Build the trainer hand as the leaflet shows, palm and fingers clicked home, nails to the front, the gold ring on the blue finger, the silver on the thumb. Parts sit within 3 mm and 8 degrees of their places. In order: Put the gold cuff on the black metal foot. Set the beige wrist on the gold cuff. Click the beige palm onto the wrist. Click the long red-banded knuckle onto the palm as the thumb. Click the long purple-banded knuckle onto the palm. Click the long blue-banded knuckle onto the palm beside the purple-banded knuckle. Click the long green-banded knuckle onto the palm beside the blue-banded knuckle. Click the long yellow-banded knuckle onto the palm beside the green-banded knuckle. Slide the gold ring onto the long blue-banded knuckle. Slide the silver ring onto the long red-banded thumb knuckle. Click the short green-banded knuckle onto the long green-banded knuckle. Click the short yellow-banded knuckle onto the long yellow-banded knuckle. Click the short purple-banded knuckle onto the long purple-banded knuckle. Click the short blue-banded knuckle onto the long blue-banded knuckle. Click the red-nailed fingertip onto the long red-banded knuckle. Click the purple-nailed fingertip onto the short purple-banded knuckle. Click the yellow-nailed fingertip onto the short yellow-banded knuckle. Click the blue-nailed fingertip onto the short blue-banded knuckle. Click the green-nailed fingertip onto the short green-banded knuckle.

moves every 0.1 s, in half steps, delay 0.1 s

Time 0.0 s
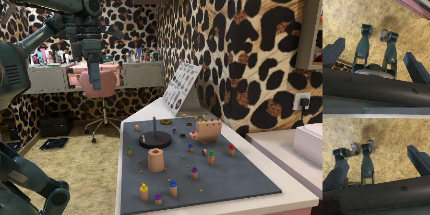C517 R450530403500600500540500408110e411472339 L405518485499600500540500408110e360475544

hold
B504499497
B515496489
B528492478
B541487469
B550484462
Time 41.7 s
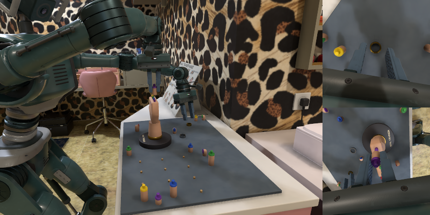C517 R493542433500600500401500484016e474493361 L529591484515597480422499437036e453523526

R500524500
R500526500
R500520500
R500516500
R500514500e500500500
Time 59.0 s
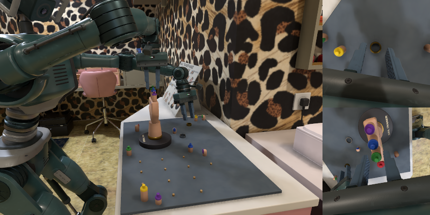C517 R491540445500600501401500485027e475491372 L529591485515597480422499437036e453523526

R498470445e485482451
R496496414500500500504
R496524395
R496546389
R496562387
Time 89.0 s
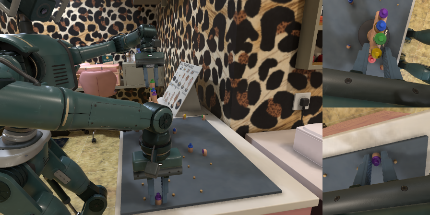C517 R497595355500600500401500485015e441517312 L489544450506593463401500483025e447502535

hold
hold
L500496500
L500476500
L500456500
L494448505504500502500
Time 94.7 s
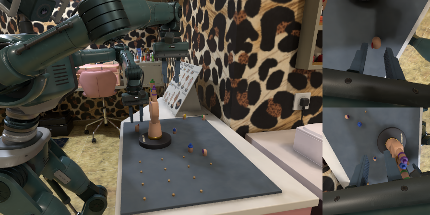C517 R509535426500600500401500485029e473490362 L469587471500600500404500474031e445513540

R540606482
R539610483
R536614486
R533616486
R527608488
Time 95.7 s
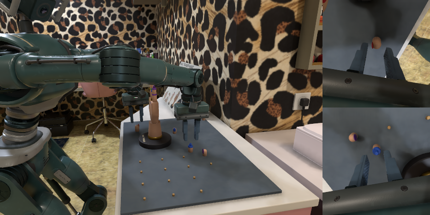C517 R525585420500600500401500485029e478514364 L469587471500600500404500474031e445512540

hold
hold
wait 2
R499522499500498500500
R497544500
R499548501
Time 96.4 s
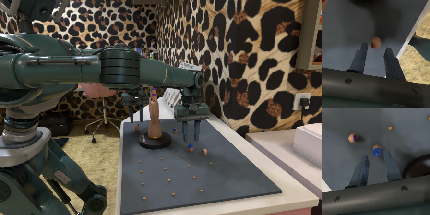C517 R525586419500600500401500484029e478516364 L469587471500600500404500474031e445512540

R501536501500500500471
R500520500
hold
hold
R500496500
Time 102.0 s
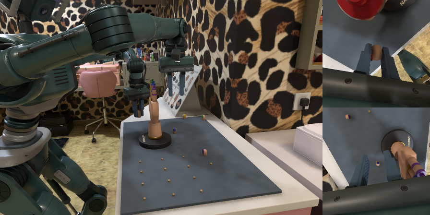C517 R514548426500600500401500483028e475497362 L472578469499600500424500435018e446508538

R562604461 L516440488499430499500e502464487
R559602464 L516440488500432500500e502460485
R557596467 L516440488500432500500e502466485
R552588471499498499500 L517440489500430500500e501464483
R538566479 L517442489500430500500
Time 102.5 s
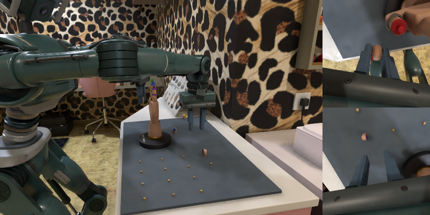C517 R531576415499600500402499482028e478512363 L477561466499600500479500402018e447499534

R522544488 L517442489500430500500
R510520496 L516442488500430500500
R503506500 L516444488500430500500
L516446488500432500500e497462479
L516446488500432500500e495460477
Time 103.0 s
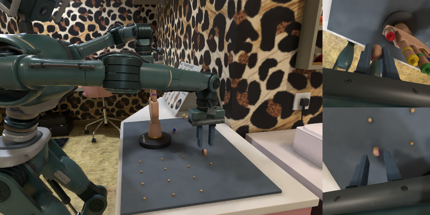C517 R536586412500600500402500482028e479518366 L482545463499600500544501410018e447490529

L516452488499430499500e495466477
L517464489500430500500e497474479
L517480489500432500500e499480479
L517498489500434500500e502488482
L512522492500450500500e505500487
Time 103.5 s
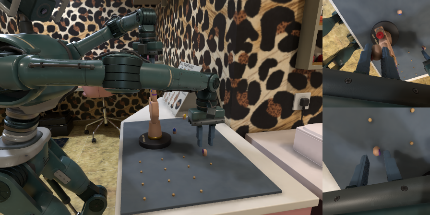C517 R536586412500600500402500482028e479518366 L486534459499600500590501456018e446481523

L507542496500468500500
L503550497500484500500
L501544499
L500526500
hold
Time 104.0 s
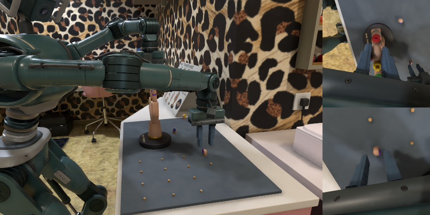C517 R536586412500600500402500482028e479518366 L488544458499600500598501482018e448484521

hold
hold
L500514500499500496500
L497528500499500493500
L499532501
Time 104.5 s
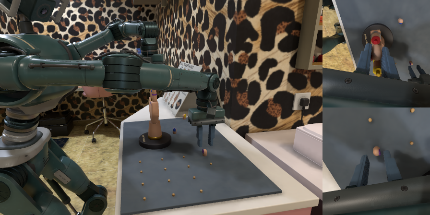C517 R536586412500600500402500482028e479518366 L488547458501600500598499482018e448485522

L500530500
L500524500
L500518500
L500514500
L500514500
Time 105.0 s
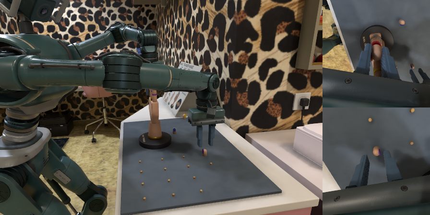C517 R536586412500600500402500482028e479518366 L488553458502600499598498482018e449488523

L500520500
L500526500
L500524500
Le501500499
hold
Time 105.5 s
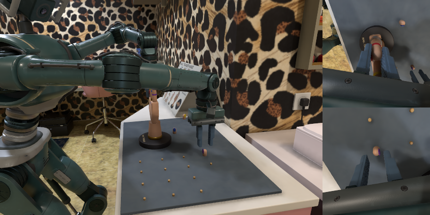C517 R536586412500600500402500482028e479518366 L488555458502600499598497482018e449489523

hold
R501522501500504500500 L500508500
R501542501500506500500 L500502500500500503510
R500542500500506500500 L500500500499500501509
R501530499500506500472 L500500500500500500500
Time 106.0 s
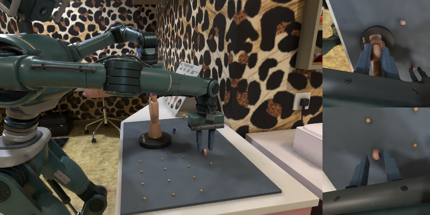C517 R536592412500600500401500484028e479520367 L488556458501600499598498482023e449488523

R500516500
hold
hold
hold
hold
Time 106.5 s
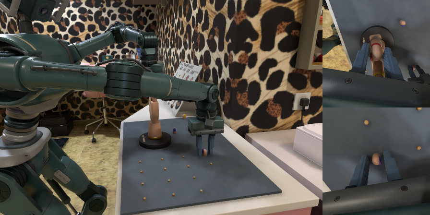C517 R536595412500600500401500486024e479523368 L488555458502600499598498482027e449488523

hold
hold
L500496500
L500476500500500503500
L500452500500500506500
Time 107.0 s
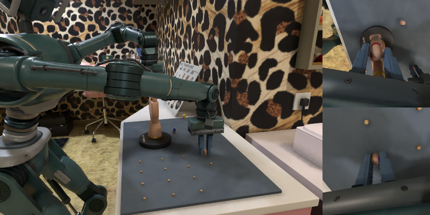C517 R536595412500600500401500486014e479523368 L488555458501600499598499482027e449488523

L499428501
R500498500 L499418501
R497478500 L503434506501502499500e488470492
R494456503 L509466513503506500500e492482497
R477432510 L521506529503512500500
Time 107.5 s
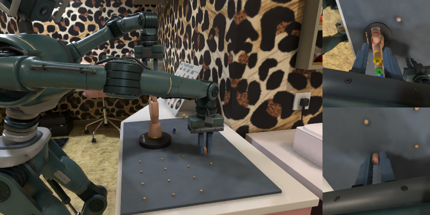C517 R536591412500600500401500486014e479522367 L488537459500600500598500481027e446482522

R457416521 L534538542503520500500
R444408527 L546564561504526499500
R439404529 L555576572506532497500
R438402530501498501500e489444483 L559582576506534497500
R436402531e489442491 L559582576506534497500
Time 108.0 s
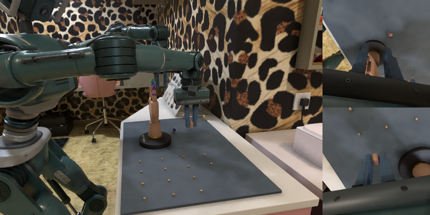C517 R523568419501600500401501486014e477509360 L500551474501600504591501459027e448489527

R437402529 L558582577506534495500e505544517
R437402529 L559582576506534495500e505542512
R436402531 L559582576506534495500
R436406531 L559582576506534495500
R436422531 L557578573505532493500
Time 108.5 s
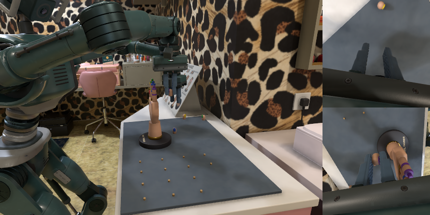C517 R506541427501600501401501485014e474495359 L515574494505600507573501432027e450502530

R439442529 L553570563503528494500
R454472521 L539550545502522496500
R470494514500498500500 L526532528503514497500
R486504508 L512514513503506497500
L506504503
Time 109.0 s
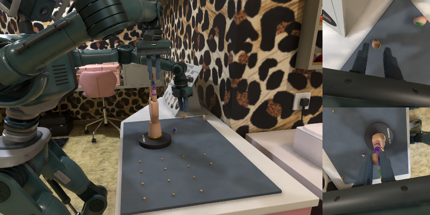C517 R493531433501600500401501484014e472488362 L525589507509599508558501419027e452514529

hold
R500500500
R500502500
R500512500500500497500
R500524500499500496500
R500524500
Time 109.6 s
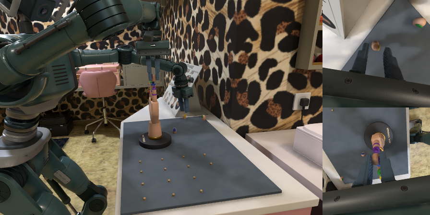C517 R493532433501600500401501484014e472488362 L526589508510599508558501419027e452515529

R500518500
R500514500
R500514500
R500520500
R500526500500500500500
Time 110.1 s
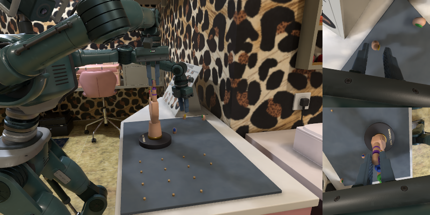C517 R493537433503600500401503484014e473490361 L526588508510599508558501419027e452515529

R500524500
R500516500
hold
hold
R500508500 L500522500499502501500
R500502500499500501510 L500544500e505516493
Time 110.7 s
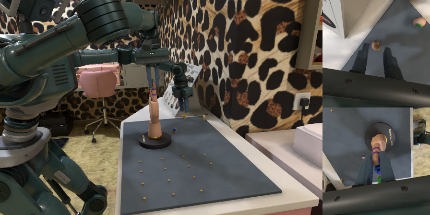C517 R493538433504600500401504485014e473490361 L526588508510599508558501419027e452515529

R500500500499500501509 L500546500500502500500
L500532497499502499473
L500518500
hold
L500500500
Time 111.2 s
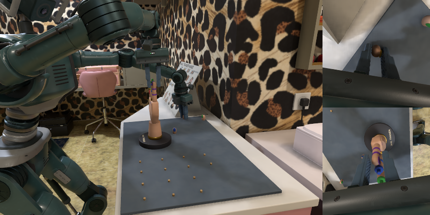C517 R493538433503600500401503485023e473490361 L525598507510599507557500418017e452519528

R500496500
R499474499500500503500
R499450499500500506500
R509444492e490474504
R523452481 L500496500
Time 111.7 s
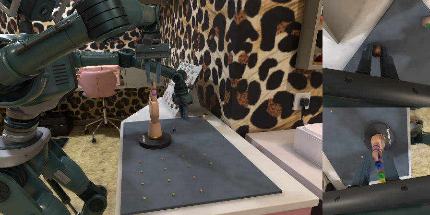C517 R493533433501600500401501485023e472488362 L525598507510599507557500418016e452519528

R547472457 L499478499500502500500
R569492436501500501504 L496458493500508500500
R582502424 L484442474500526500500
R582504424 L472432455501546501500
R563502442 L464428443501558501500e487454518
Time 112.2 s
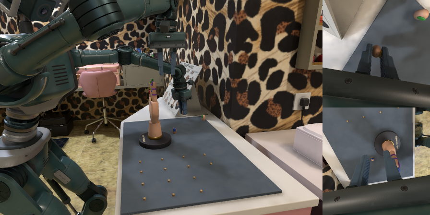C517 R507526420499600501401499484027e471488357 L524590505511599506549500413016e451514531

R541502462 L461428438500562500500e487456515
R519500482 L460430436500564500500e487462512
R506500495 L457430436499564501500e490466507
L459428437499564501500e491466502
L457428436500564500500e494468497
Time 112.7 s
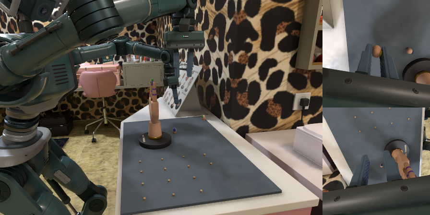C517 R517526410499600501401499484027e471490355 L514570489513599499493500400016e447503535

L459430435500564500500e498470491
L459430435501564501500e501472486
L459430437501564501500e502472482
L459430437500564500500e504474480
L459428437500564500500e505474476
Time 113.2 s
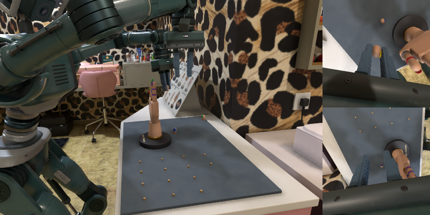C517 R517526410499600501401500484027e471490355 L503550471510599492437500422016e446495532

L459430437500564500500e505472470
L460436439499562501500
L461446443499556501500
L469472458500544500500
L480496472500530500500
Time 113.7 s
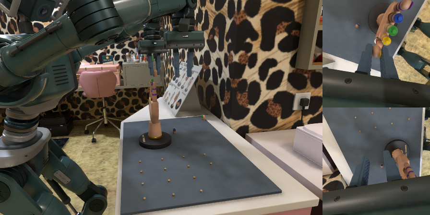C517 R517526410499600501401500484027e471490355 L492532455504599486405499470016e448488525

L492504486500514500500
hold
L500500500500500500500
hold
L501502501
L501514501501500499500
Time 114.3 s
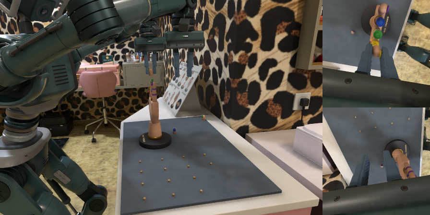C517 R517526411500600501401500484027e471490355 L489531451502599486401499483016e449489522

L501524504503500497500
L500524503503500497500
L500518500
L500514500
L500514500e499498501
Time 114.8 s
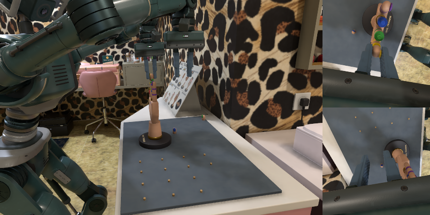C517 R517526410500600501401500484027e471490355 L489536451504599487401502484016e450490523

L499520501
L499526501
hold
hold
hold
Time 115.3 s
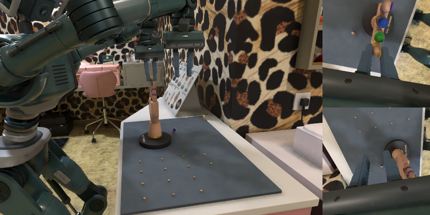C517 R517526410500600501401500484027e471490355 L489538451504599487401502484016e450490524

L499508501
L499502501501500501510
L499500501501500501509
hold
hold
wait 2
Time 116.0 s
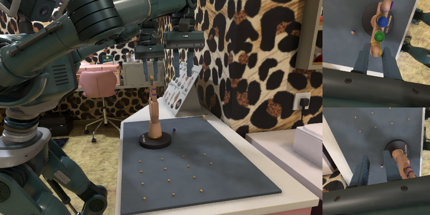C517 R517526411499600501401500484027e471490355 L489538452504599488401502484025e450490524

L500494500
L500472500500500503500
L500450500498500504504
L500446497
L500454497
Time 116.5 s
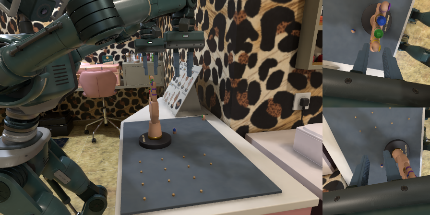C517 R517526411500600501401500484027e471490355 L489531452502599487401499483029e449489523

L500472500
hold
hold
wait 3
B500499496
B501495485
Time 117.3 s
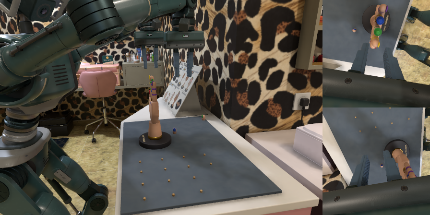C517 R517526411499600501401500484027e471490355 L489526451502599487401499483029e449486521

L500500497501500501500 B502489470
B503484455
B504480443
L500500500 B504477434
B504475430
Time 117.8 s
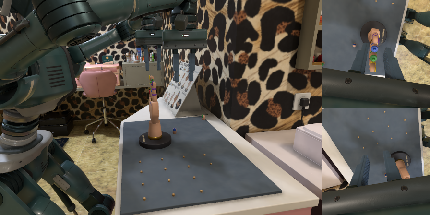C517 R515526387500600500400500497027e462490338 L492526431499599487400499496029e462486505

B504476431
B504477436
B504480444
B503485456
B502490470
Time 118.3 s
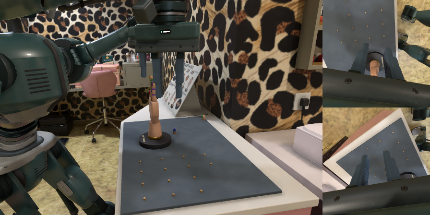C517 R502526343500600501402500522027e439490308 L492526391496599488402499521029e480486470

B501496486
hold
hold
hold
hold
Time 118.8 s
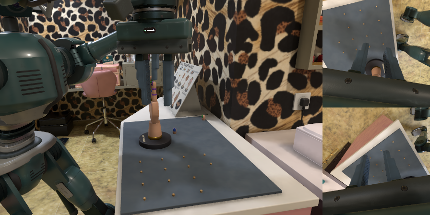C517 R498526334500600501404500527027e433490303 L490526383496599488404499526029e483486463

L506502521503484500500
L515506549507466499500
L521508570510452499500
L522510583511442500500
L523510590511438500500e487490566
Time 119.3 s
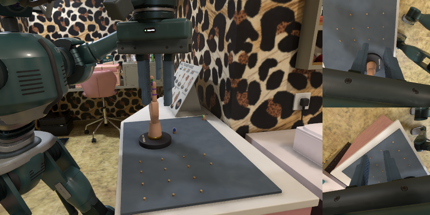C517 R498526334500600501404500527027e433490303 L493527392499600492400499504029e483486469

L525510592513436502500
L523510590513436505500
L523512590514438506500
L523512590512438508500
L522510589510436507500e481504553
